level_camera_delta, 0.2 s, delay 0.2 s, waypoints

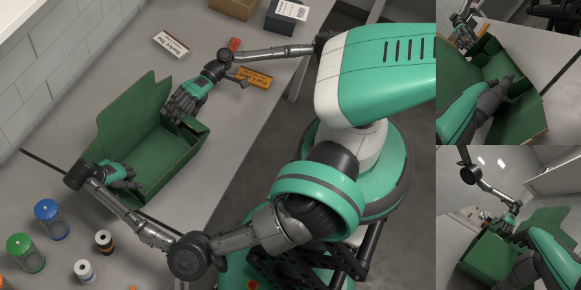R -21 1235 837, -41 74 -53, -45 -67 -59, 95, tips 15 -7 125, 21 103 125, 4 104 125, -13 101 121, -28 101 104. L -211 1258 594, -13 99 -9, -63 -15 -77, 0, tips 65 -96 80, 23 -80 105, 5 -85 112, -13 -79 107, -32 -69 91. Base. Camera 1321, 5 85 52, 100 -6 0

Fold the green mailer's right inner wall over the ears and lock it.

R488490488500500498453t501532502i500484503m500491501r500499500l500500500 L498510499497499502500i500500500m497497502r499500500l500499501 B500500500
